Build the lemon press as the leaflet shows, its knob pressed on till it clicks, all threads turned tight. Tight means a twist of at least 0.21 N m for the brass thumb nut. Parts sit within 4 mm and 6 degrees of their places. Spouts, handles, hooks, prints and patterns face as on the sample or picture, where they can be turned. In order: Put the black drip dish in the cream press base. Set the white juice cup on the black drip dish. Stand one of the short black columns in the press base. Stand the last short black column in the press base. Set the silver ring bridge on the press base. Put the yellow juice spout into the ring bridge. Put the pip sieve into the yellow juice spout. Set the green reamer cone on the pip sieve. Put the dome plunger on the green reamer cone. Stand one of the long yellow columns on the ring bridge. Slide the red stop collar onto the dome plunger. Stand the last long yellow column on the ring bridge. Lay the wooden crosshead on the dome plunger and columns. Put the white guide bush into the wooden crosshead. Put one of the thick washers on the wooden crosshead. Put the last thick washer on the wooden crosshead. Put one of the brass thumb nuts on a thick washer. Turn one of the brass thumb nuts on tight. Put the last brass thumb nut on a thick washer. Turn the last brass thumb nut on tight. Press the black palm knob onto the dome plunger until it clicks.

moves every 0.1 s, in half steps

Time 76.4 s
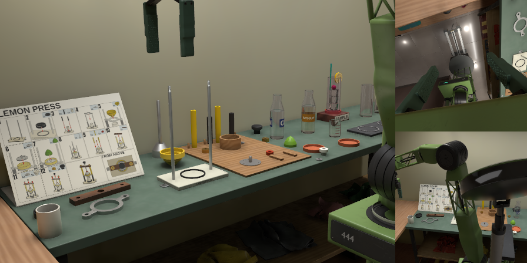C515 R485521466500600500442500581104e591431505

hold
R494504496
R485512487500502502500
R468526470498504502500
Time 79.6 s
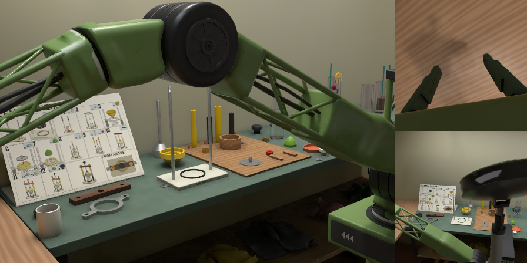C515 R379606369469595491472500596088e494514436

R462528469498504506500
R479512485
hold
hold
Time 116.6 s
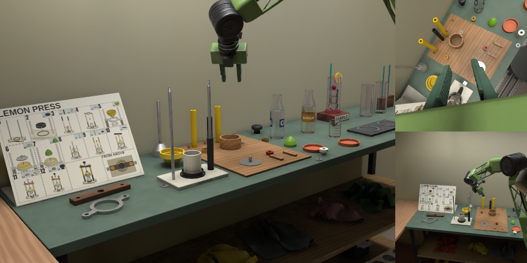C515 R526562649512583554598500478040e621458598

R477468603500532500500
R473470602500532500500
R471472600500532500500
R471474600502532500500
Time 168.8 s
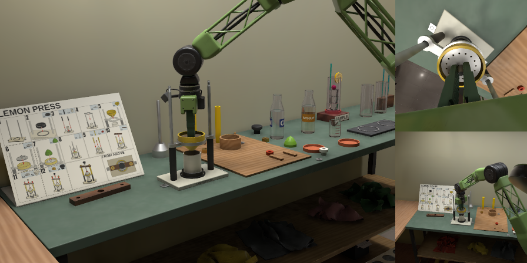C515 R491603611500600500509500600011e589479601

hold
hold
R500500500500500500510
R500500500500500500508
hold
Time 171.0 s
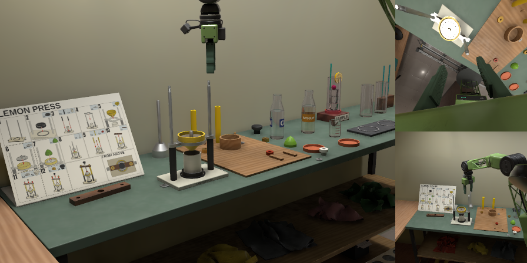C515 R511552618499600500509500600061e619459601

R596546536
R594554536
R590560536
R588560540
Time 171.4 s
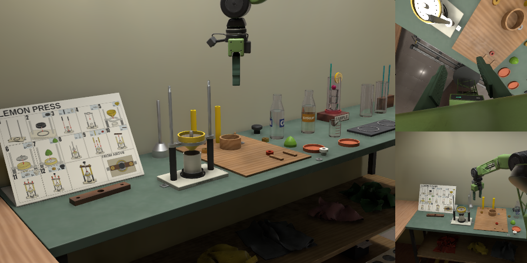C515 R530565626499600500509500600061e632453604

R585560544
R583560550
R579562555
R574560561
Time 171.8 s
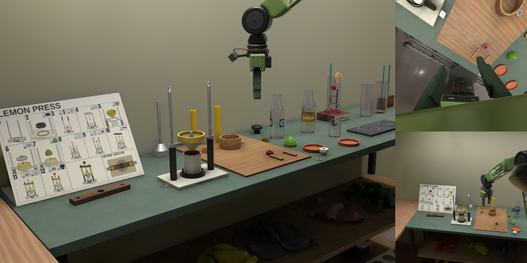C515 R548578637499600500509500600061e639451608

R570560565
R566560568
R563560574
R559558578
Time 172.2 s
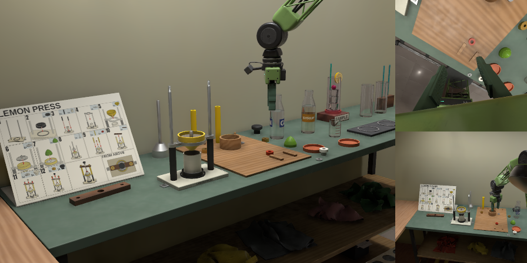C515 R561591653500600500509500600061e641451615

R555558580
R551558582
R549558585
R549558585
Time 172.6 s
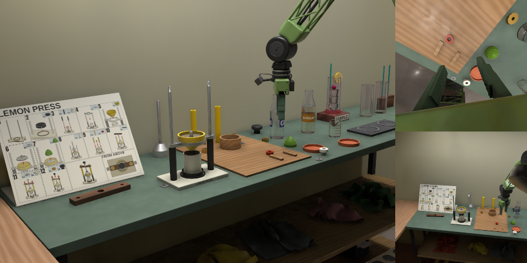C515 R572603670500600500509500600061e639454627

R549558583
R549560583
R547560579
R541558571
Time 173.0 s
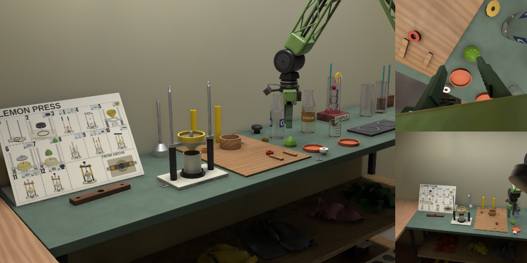C515 R581614686500600500509500600061e636459641

R527548548
R514534527
R507516511
hold
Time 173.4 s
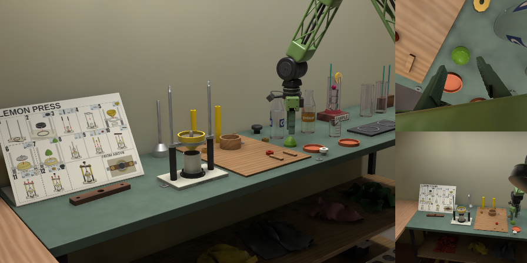C515 R585622693500600500509500600061e634463649

hold
hold
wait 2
R500510500
R500520500
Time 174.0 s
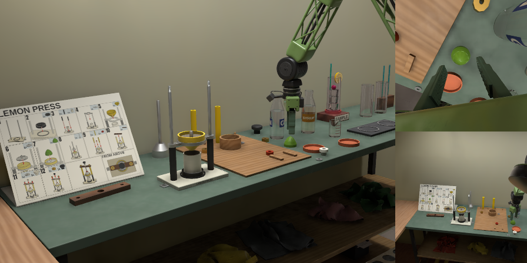C515 R585622693500600500509500600061e634464649

R498538500
R500548498
R500552500
R500542500
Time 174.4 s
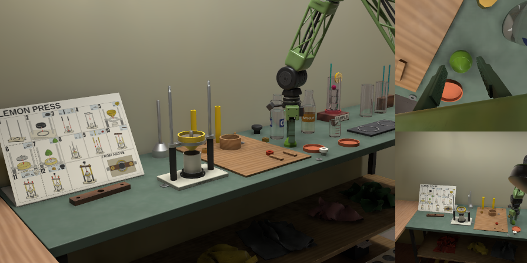C515 R585632693500600500509500600061e628468654

R500530500
R500518500
hold
hold
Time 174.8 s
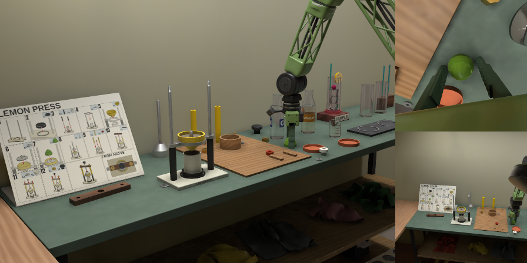C515 R585636693500600500509500600061e626471656

hold
R500500500500500500484
hold
hold
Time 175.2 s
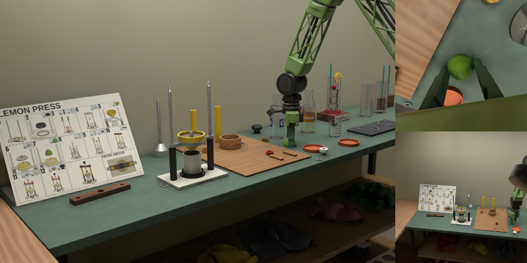C515 R585636693500600500509500600049e626471656

hold
R500498500
R500488500500500500496
R498470498
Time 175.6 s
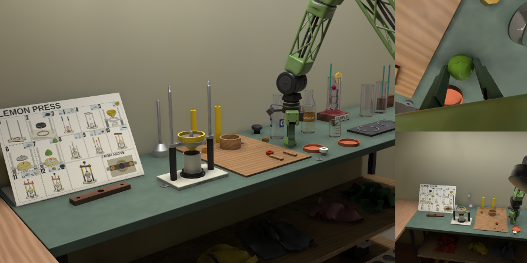C515 R585634693500600500509500600048e626470656

R492442495
R483418491500502500500
R469408482500504500500
R458408475500504498500
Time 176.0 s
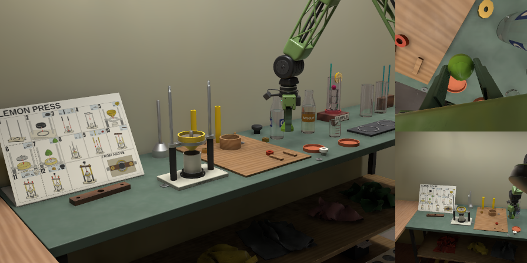C515 R580617690500600500511500599048e633463647

R448410469500504500500
R444414466498504500500
R438420464498504500500
R434424462500504500500
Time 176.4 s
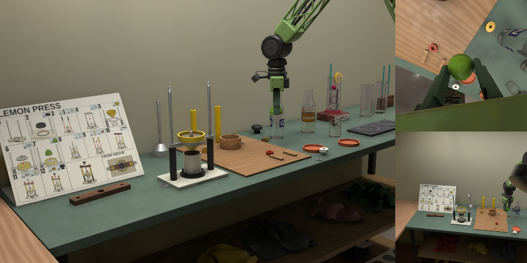C515 R568599683501600500514500599048e637457635

R433426459
R433428459500504502500
R431430459
R431426457500504500500
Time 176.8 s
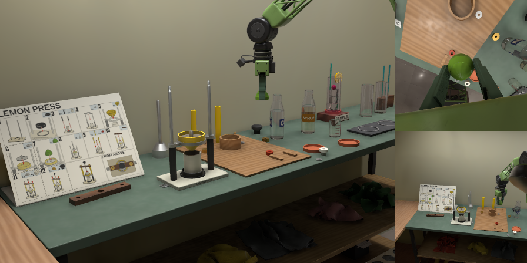C515 R554583674500600500516500599048e637455627

R431428459
R431430459498504500500
R431428459
R431428459500504500500
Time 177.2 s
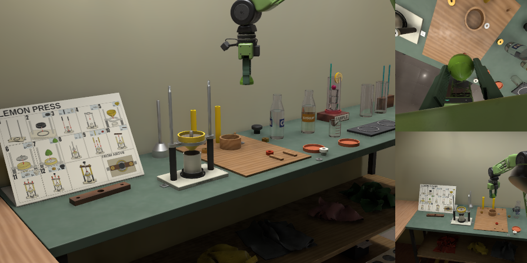C515 R539568665500600500519500598048e634455621

R431430459500504500500
R431430459500504502500
R434432462
R440438464500502500500
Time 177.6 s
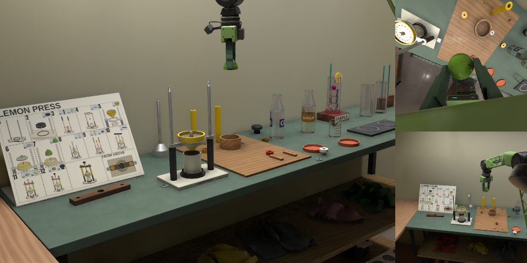C515 R525553656500600500521500598048e629457617

R456456473
R471474484500502500500
R488488493
R496496498
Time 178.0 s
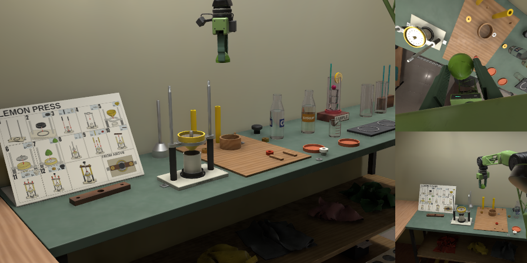C515 R519548653500600500522500597048e625458616

hold
hold
B502504504
B508514513
B517528526
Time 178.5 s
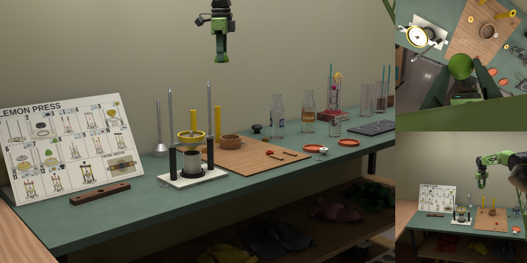C515 R517547649500600500521500598048e623458613

R496502498500500500500 B524539536
B526543539
B525538535
B519526526
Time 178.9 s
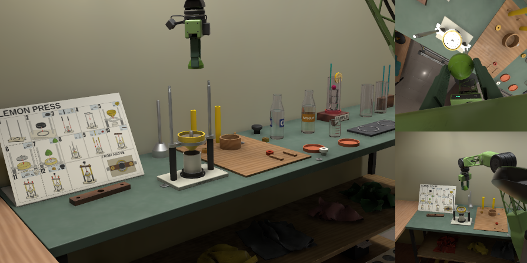C515 R494548616500600500510500599048e604458592

B509512512
hold
hold
hold
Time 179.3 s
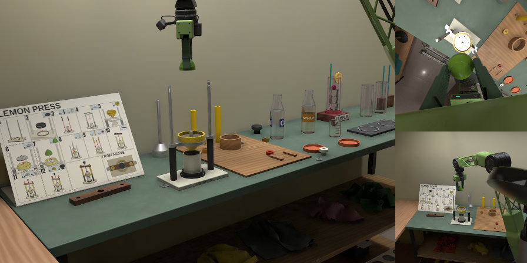C515 R490548610500600500508500600048e601458588

hold
hold
R500512500
R502528502
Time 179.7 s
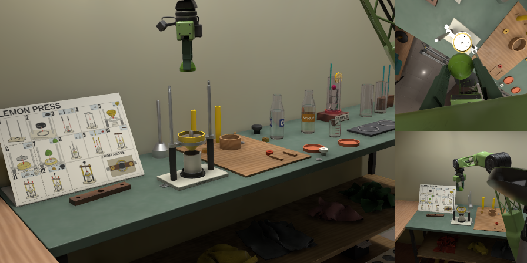C515 R490549610500600500508500600048e601458588

R502552502
R502572502
R502586504
R502594504
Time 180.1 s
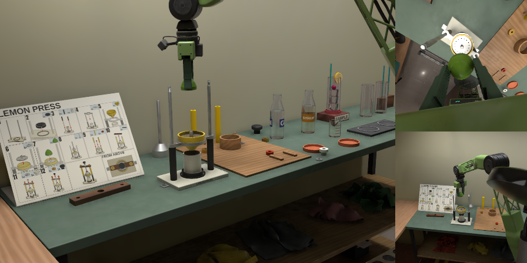C515 R491565610500600500508500600048e597460589

R502596502
R502596502
R502588502
R500578500
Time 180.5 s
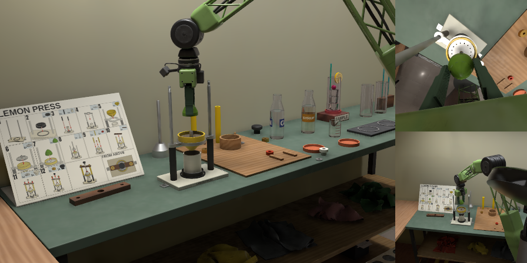C515 R491585611500600500508500600048e590464590

R500556500
R500534500
R500514500
R502504500500502500500
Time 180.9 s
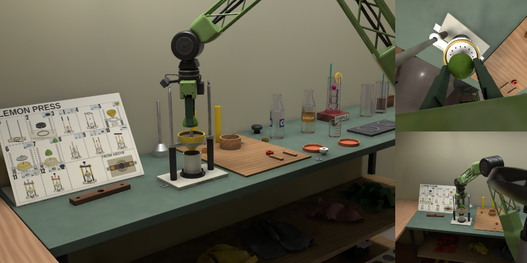C515 R491592611500600500509500600048e587466591

hold
R500498500
R500500500
R500510500
R500520500
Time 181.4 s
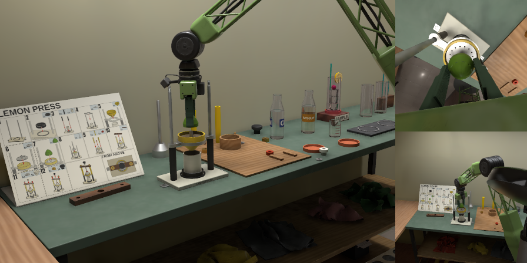C515 R491592611500600500509500600048e586466591

R498522500
R500518502
R500516502
R500516500
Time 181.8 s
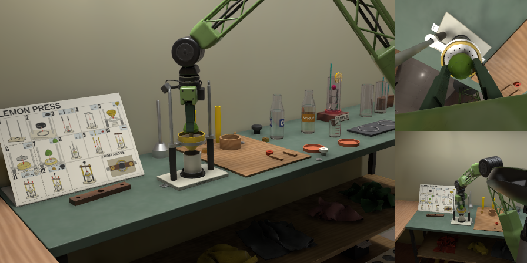C515 R491596611500600500509500600048e584468592

R500518498
R500520500
R500520500
R500514500
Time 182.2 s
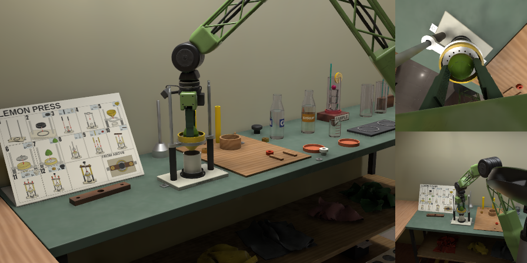C515 R491601611500600500509500600048e582469592

R500506500
hold
hold
R500504500500500500510
R500504500500500500504
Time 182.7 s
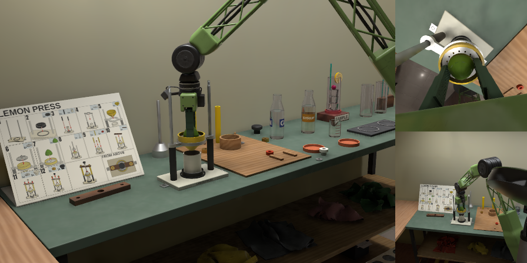C515 R491601611500600500509500600053e582469592

hold
hold
hold
R500500500500500500496
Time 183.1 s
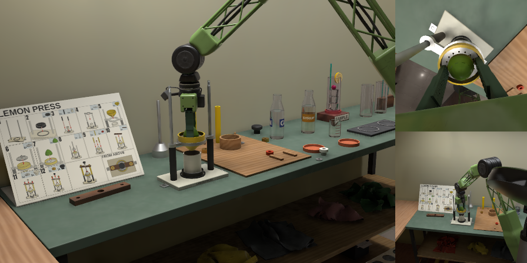C515 R491602611500600500509500600053e582469592

hold
hold
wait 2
R500486500
R500470500
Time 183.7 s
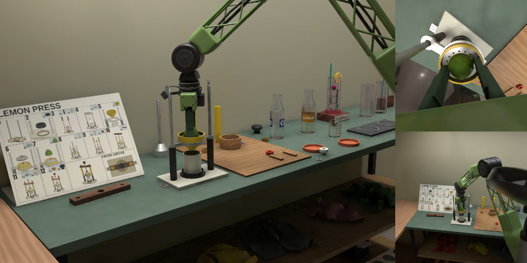C515 R491600611500600500509500600052e583469592

R500444500
R500422500
R498404504
R495398508500502500500
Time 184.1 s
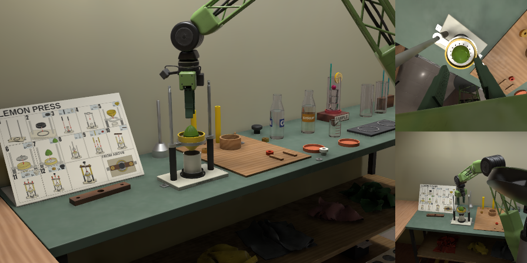C515 R491582611500600500509500600052e589464591

R489402521500506502500
R484408535500510504478
R474426556502516506500
R463448572501520508500
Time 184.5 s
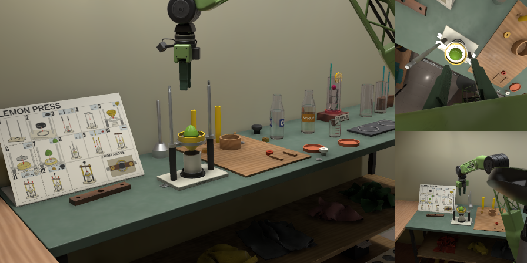C515 R486564620496600501518500598034e594462593

R456478587503524510500
R454502595503526510500
R454522595503526510500
R454532595505526512500
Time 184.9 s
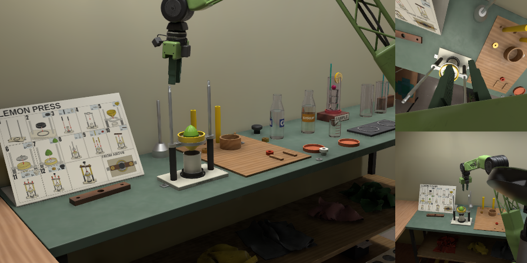C515 R477565640490599504537500593030e589467601

R456536593505526512500
R456538591505526510500
R454542593505526508500
R456540591507524509500
